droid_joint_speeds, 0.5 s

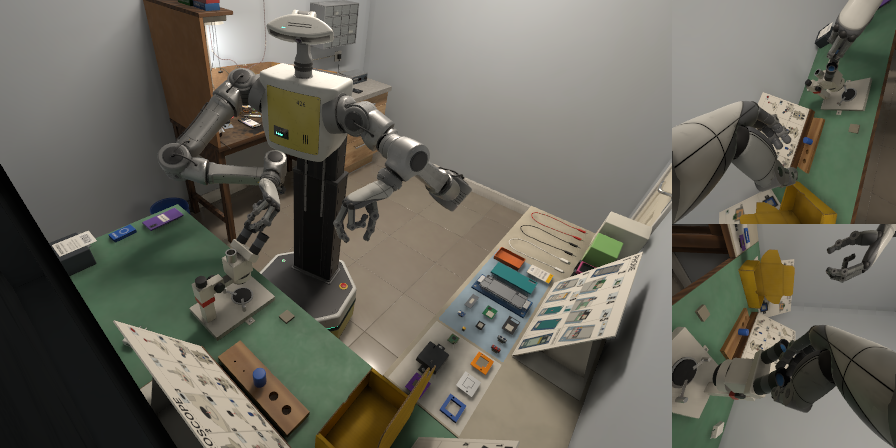R joints 64 18 -93 125 -15 -100 36, 507 98 254, 82 -26 -52, 41 88 21, 24, tips 15 30 134, 26 70 135, 6 70 134, -11 46 60. L joints 9 68 21 130 83 -81 -18, 519 438 373, 32 14 -94, -63 77 -10, 38, tips 14 -23 134, 26 -77 135, 7 -77 135, -11 -43 71. Torso joints 791. Base. Camera 1176 669 956, -72 -31 -62, -45 89 7

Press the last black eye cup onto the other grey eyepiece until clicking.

[0.02, -0.01, 0.00, 0.03, 0.01, -0.04, 0.00, 0.91, 0.008, 0.002, 0.000, 0.000, 0.000, 0.000, 0.000, 0.000, 0.000, 0.000, 0.000, 0.000, 0.00, 0.00, 0.00, 0.00, 0.00, 0.00, 0.00, 0.63, 0.000, 0.000, 0.000, 0.000, 0.000, 0.000, 0.000, 0.000, 0.000, 0.000, 0.000, 0.000, 0.000, 0.000, 0.000, 0.000]
